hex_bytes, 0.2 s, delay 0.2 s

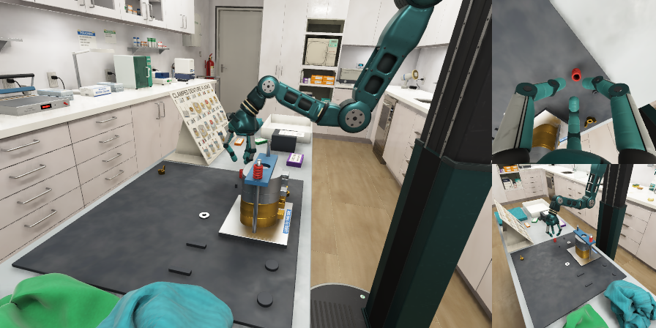R 4 322 845, 0 100 0, 100 0 8, 32, tips 0 -24 152, 21 12 153, -21 12 152. Base. Camera 1287, 2 38 93, 100 -5 0

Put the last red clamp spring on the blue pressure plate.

7FF800806800800800C95800800800800800800800800800800800800
